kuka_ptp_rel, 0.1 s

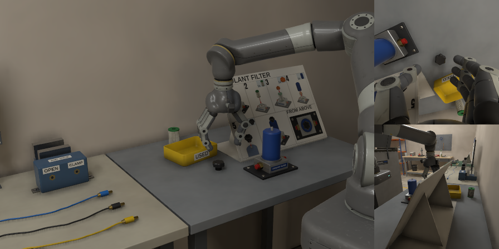R joints 58 53 78 96 -82 90 -53, 623 -85 103, 3 -1 -100, 56 83 1, 74, tips 0 -50 176, 30 48 178, 0 48 178, -30 48 178. Torso joints 718. Camera -318 885 607, 72 -62 -31, -66 -75 -3

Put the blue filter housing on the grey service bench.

PTP_REL {A1 2.09, A2 -1.40, A3 1.05, A4 1.83, A5 0.30, A6 -1.26, A7 10.50}
GRIP(74.7)
